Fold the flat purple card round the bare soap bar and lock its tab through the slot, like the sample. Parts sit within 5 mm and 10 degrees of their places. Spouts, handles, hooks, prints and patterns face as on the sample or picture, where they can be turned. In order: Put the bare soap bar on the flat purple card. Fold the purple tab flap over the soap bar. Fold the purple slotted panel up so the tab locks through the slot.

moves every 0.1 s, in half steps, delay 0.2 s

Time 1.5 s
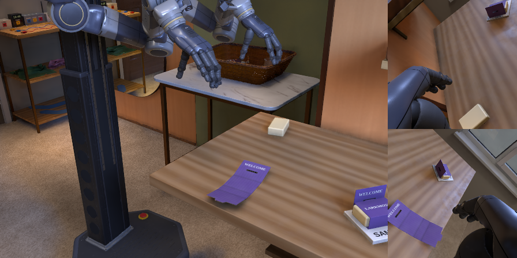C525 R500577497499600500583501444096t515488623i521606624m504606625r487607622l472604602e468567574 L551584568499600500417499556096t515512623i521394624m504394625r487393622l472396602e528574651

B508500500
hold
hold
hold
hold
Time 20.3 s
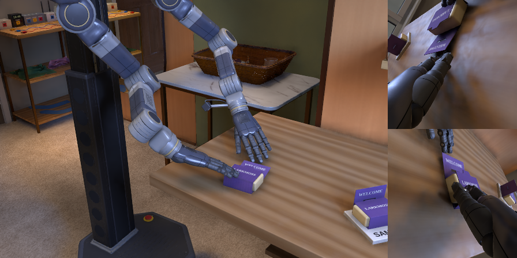C525 R498650483514598484597490522030t555604575i527643597m505654602r482645597l460623585e454598556 L539657540519598495482509598029t556396574i527357597m505346602r482355598l460379588e525588644

Rm499497503
Ri499496505
R491504494m499497504e507496495
R488504486
R488504486m499497503
Ri499496504m499493507
Rm500493506
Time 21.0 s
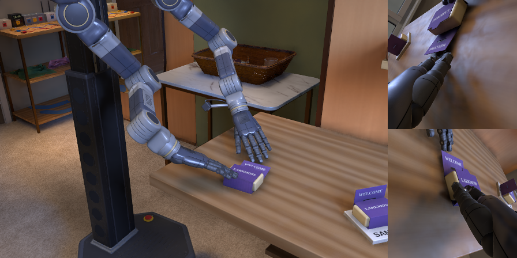C525 R497650482514598484597490522030t555604575i527643597m505654602r482645597l460623585e455598555 L539657540519598495482509598029t556396574i527357597m505346602r482355598l460379588e525588644

R496504498m501501497
Rm501503495
Rm501504494
R497500500m501504494
R498490501i500496505m501504493
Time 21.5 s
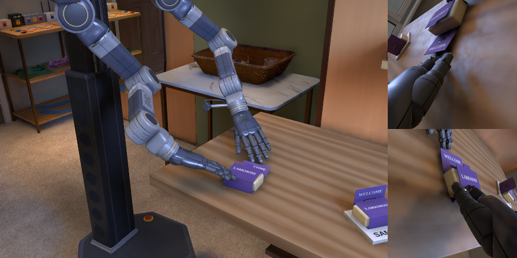C525 R496651480514598484597490521027t555604575i526644597m504648608r482645597l460623585e455598554 L539657540519598495482509598029t556396574i527357597m505346602r482355598l460379588e525588644

R503486508m501504492
R511490519m500502497
R517494527i501497503m500501500
R519498531i502500499m500499502
R514500524m500501500
